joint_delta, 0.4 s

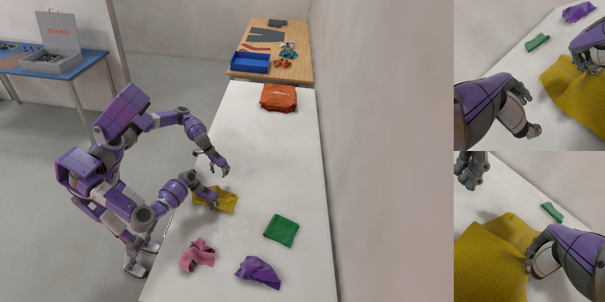R joints 97 11 -86 94 -152 81 -102, 540 86 814, 5 1 -100, 99 12 5, 0, tips 17 42 121, 21 57 124, 5 58 124, -13 55 121. L joints 79 68 -54 119 50 -67 45, 514 259 873, 0 1 -100, -99 10 0, 50, tips 15 -14 124, 21 -79 125, 4 -79 125, -13 -80 121. Torso joints 372. Base. Camera 897 -719 1956, -24 71 -66, 94 34 2

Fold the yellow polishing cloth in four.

R498500498496501496499499t502526486i499480492m500490496r500498500 L500499500499500500500501t500500500i500500500m500499500r500500500 B500500500
